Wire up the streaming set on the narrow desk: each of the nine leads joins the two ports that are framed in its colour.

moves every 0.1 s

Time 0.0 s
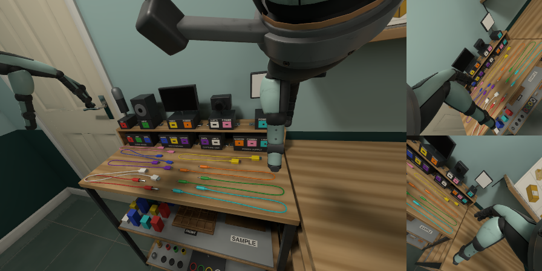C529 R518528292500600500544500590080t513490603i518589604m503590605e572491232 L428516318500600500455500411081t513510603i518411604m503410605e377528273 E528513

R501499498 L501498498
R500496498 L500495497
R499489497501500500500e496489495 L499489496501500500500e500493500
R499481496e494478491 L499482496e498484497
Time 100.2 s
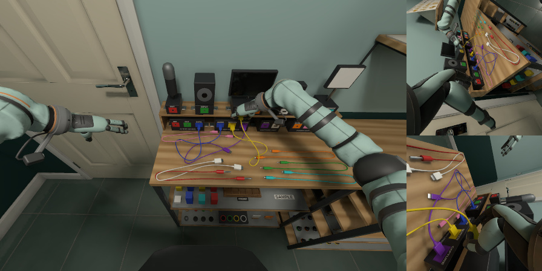C548 R535606367501590544400500501008t516525591i515553592m506538552e598578290 L426585325484590541407500462081t513510603i518411604m503410605e366561246 E500541

hold
Rt500512494m500500501
hold
hold
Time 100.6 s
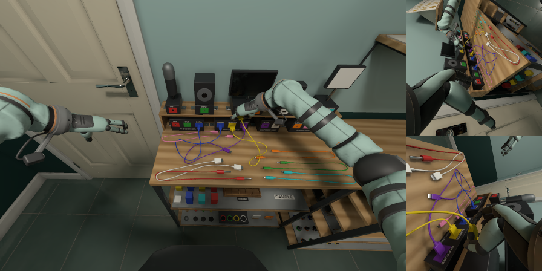C548 R535606367501590544400500501008t514525590i519552592m506539552e598578290 L426585325484590541407500462081t513510603i518411604m503410605e366561246 E500541

hold
hold
hold
hold
R501498500501502502500t503512495i498487492m500499500
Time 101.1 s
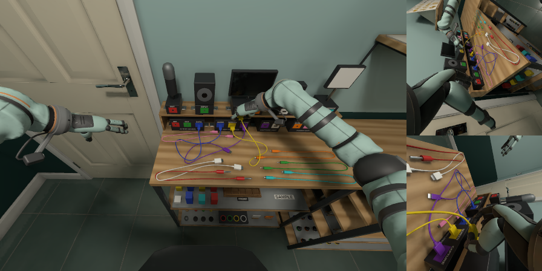C548 R535606367500590544400500501007t514525590i519552592m506539552e598578290 L426585325484590541407500462081t513510603i518411604m503410605e366561246 E500541

R501498501502504504500
R501497502503506505500
R501497502503507506500
R501497502502506505500
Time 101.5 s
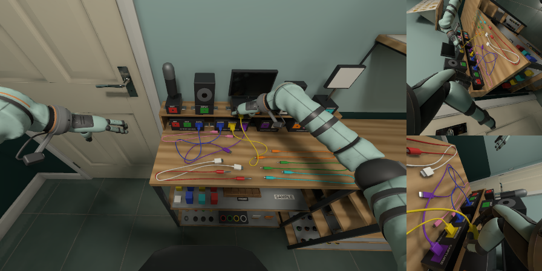C548 R536605368498588547401493509008t516524591i515552592m506538552e599580288 L426585325484590541407500462081t513510603i518411604m503410605e366561246 E500541

R501498501502504504500
hold
hold
hold
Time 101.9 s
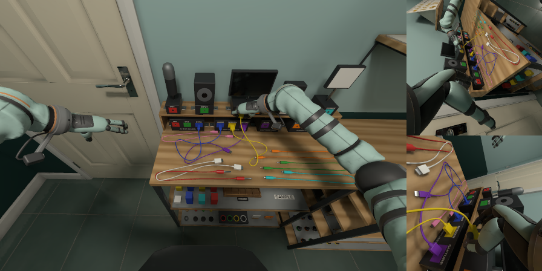C548 R536605369496588548401489512008t516524591i515552592m506538552e600581287 L426585325484590541407500462081t513510603i518411604m503410605e366561246 E500541

hold
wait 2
R501498499500498498500t501511495i502490495
R501498499499496497500t500510495i501491495
R500499499499495495500t500509496i501492496
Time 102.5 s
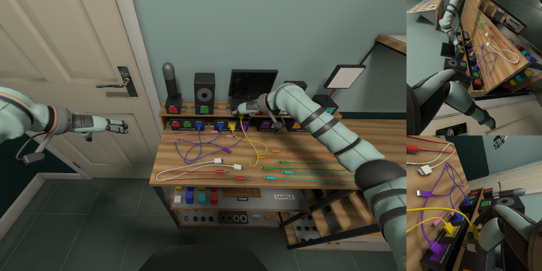C548 R536605369497588548401492509008t516524591i515552592m506538552e599580288 L426585325484590541407500462081t513510603i518411604m503410605e366561246 E500541

R499499499499493494500t500508497i501493496
R500498499499493494500
R500498499498494495500t500507497
R500498499499495496500i501494497
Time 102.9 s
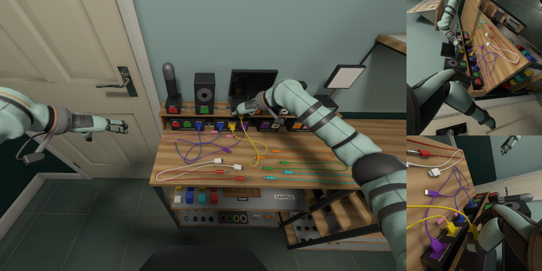C548 R536605369500589546400500500008t516524591i515552592m506538552e597577291 L426585325484590541407500462081t513510603i518411604m503410605e366561246 E500541

R500498499500496497500
R501499501
R501498502
R500498503t499506498
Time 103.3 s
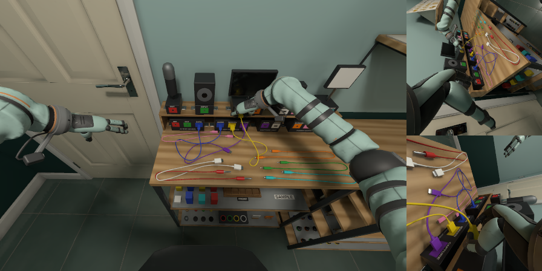C548 R536605369501589545400503496008t516524591i515552592m506538552e596577292 L426585325484590541407500462081t513510603i518411604m503410605e366561246 E500541

R500498503
hold
R501499500t499507497i501493497
Rt500509496i502492496
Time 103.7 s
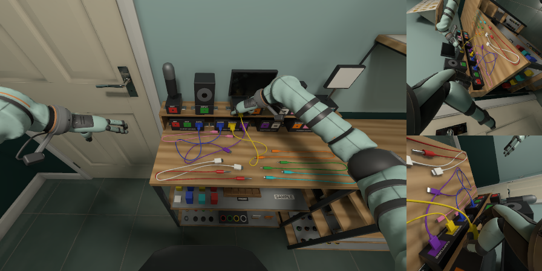C548 R536605370501589546400503496008t516524591i515552591m506538552e595576293 L426585325484590541407500462081t513510603i518411604m503410605e366561246 E500541

Rt500510496i502491495
Rt500511495i502490494
Rt500513495i502489494
Rt500513494i502488493
